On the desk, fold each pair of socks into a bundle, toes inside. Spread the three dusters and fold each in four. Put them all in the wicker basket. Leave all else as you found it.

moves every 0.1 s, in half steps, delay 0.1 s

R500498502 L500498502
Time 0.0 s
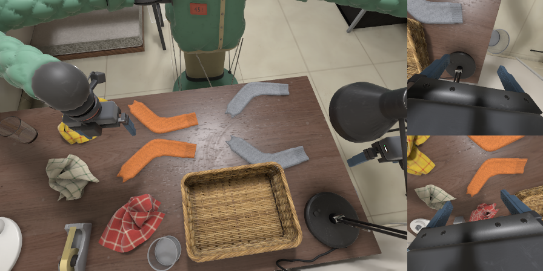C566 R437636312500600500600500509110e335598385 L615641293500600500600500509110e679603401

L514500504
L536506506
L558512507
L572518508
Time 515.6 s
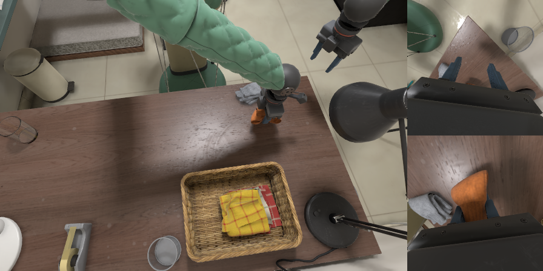C566 R556673347500600500509500400036e452541348 L603646382500600500557500418060e673572485

R462432478
R461442471
R459452469
R460462465498500500500e466490498
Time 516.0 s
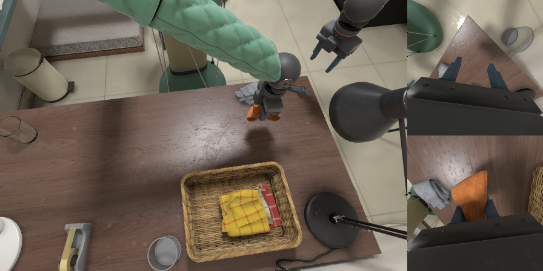C566 R549661341500600500509500400036e441535348 L603646382500600500557500418060e673572485

R458468461e468494498
R459472455498498500500
R457472449498498500500
R456474445496498500500
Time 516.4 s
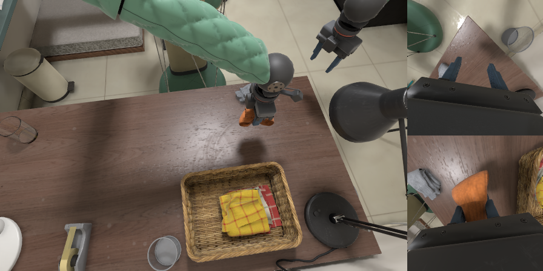C566 R540654332500600499510499401036e431532348 L603646382500600500557500418060e673572485

R456476441496498500500
R457478437498498500500
R457482435498498500500e475514493
R459486435496498500500e481514494
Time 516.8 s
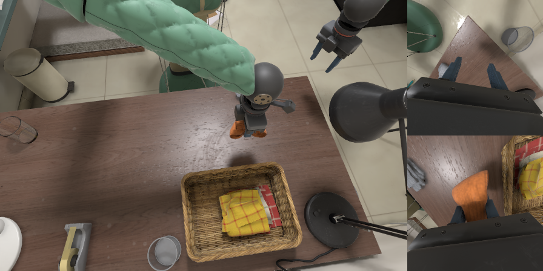C566 R531650319501600497511497401036e422532347 L603646382500600500557500418060e673572485

R461488435496498500500
R461494437496498500500
R465496438496498500500
R465496434494498499500e478552479
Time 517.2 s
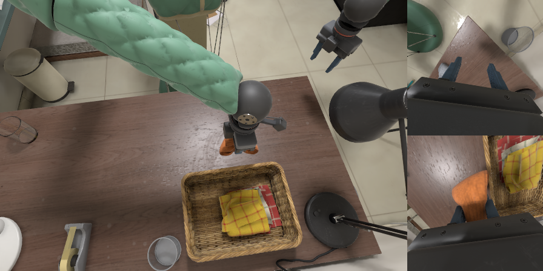C566 R524648305501600495513494401036e415535346 L603646382500600500557500418060e673572485

R467496434494500499500e476556479
R467500434494500499500
R470498430494500499500
R471500432494500499500
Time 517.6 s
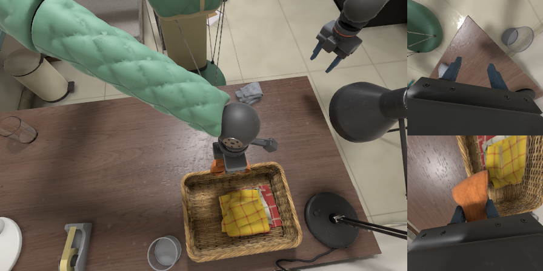C566 R517649290501600491513491401036e410542344 L603646382500600500557500418060e673572486

R471500432494500499500
R474500431494500499500
R475502433494500499500
R479504435494500499500
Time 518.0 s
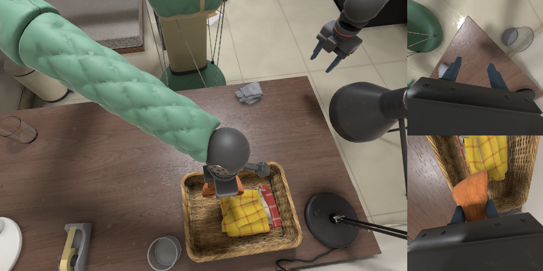C566 R512649275502599487513487402036e409547342 L603646382500600500557500418060e673572486

R481504435492500499500e523532489
R484514432492500499500e532540485
R486526430492500499500e536548484
R487540436494500499500
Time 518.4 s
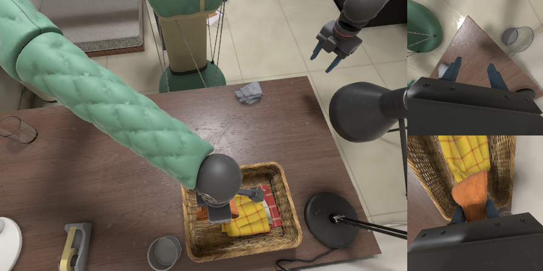C566 R508652260502599483513483402036e412553340 L603646382500600500557500418060e673572486

R491546451494500499500
R493552471
R497550490
R498544498e515558490
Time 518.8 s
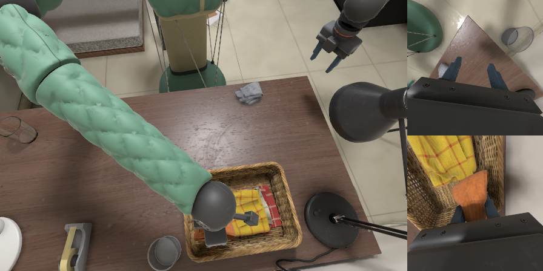C566 R507663251502598480513480403036e415561338 L603646382500600500557500418060e673572486

R498538500e509564489
R496522500e507550493
hold
R500496502498500500500
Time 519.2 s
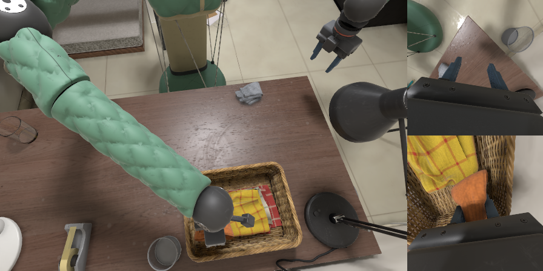C566 R507670250502598480513480403036e414568337 L603646382500600500557500418060e673572486

R500496504
hold
hold
hold
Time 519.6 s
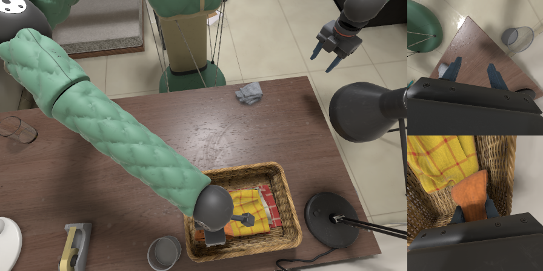C566 R507670250502598479513479403036e414567337 L603646382500600500557500418060e673572486

hold
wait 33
R496502502
R494508499
R494514499
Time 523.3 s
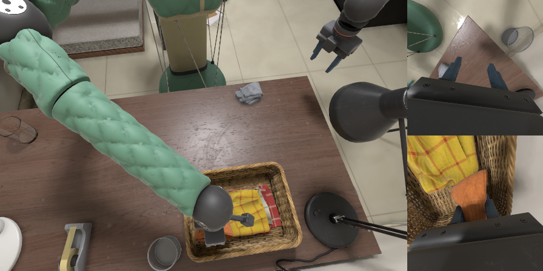C566 R507671250502598479513479403036e414568337 L603646382500600500557500418060e673572486

R494516501
R496520502
R496522502
R498524502
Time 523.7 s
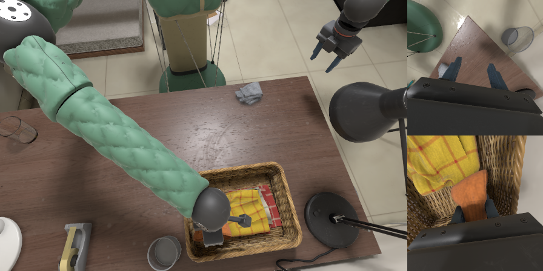C566 R506676250502598479513479403036e414571337 L603646382500600500557500418060e673572486

R498522502
R498522502
R498520502
R498516502
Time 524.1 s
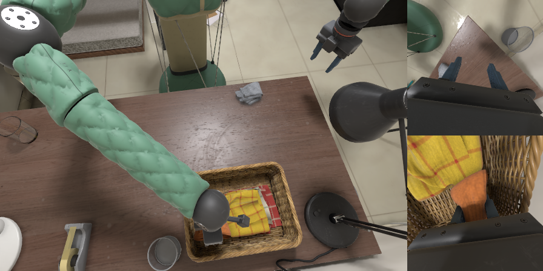C566 R506681250502598479513479403036e415574336 L603646382500600500557500418060e673572486

R498510502
hold
hold
hold
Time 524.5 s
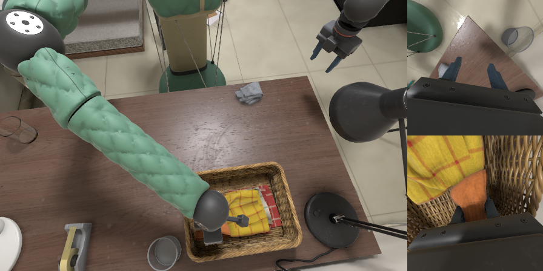C566 R506683250502598479513479403036e415575336 L603646382500600500557500418060e673572486

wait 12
R498498502500500500505
hold
hold
hold
R498496502500500498509
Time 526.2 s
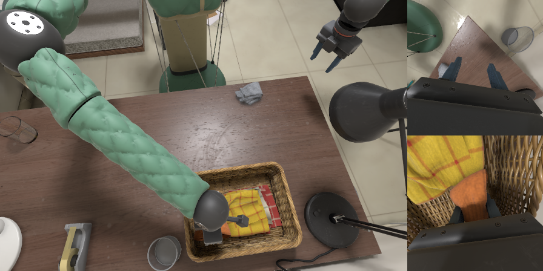C566 R506683250502598479513479403041e415575336 L603646382500600500557500418060e673572486

hold
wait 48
R498496502500500500510
R498496504
R498496504500500500520
